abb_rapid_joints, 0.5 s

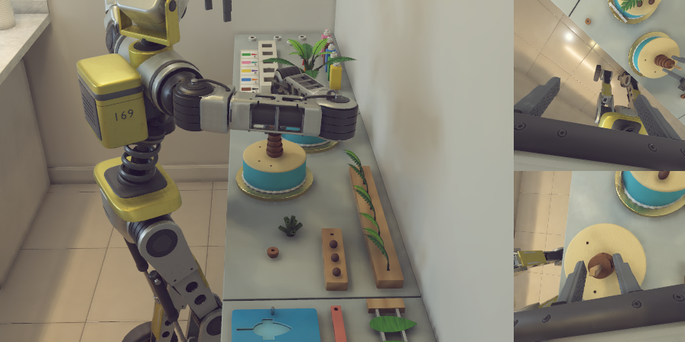R joints 87 40 -97 123 -98 56 4, 363 -23 174, 8 46 -88, 98 -18 0, 40. L joints -15 132 45 111 -43 94 -134, 327 237 435, 0 0 -100, 0 -100 0, 110. Torso joints 452. Base. Camera -407 -1336 1001, 40 74 -54, 88 -48 -1
T_ROB_R: MoveAbsJ [87.5,40.4,-97.2,122.6,-98.2,55.7,3.7], vmax, fine, tool0;
T_ROB_R: g_MoveTo 40.0;
T_ROB_L: MoveAbsJ [-14.5,132.4,45.3,111.0,-43.1,94.3,-134.3], vmax, fine, tool0;
T_ROB_L: g_MoveTo 110.0;
Set_torso [452.5];
Set_base [0.0,0.0,0.0];

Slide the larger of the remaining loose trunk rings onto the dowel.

T_ROB_R: MoveAbsJ [88.9,42.2,-96.0,123.8,-95.7,56.9,2.6], vmax, fine, tool0;
T_ROB_R: g_MoveTo 45.2;
Set_base [-0.3,0.0,0.0];
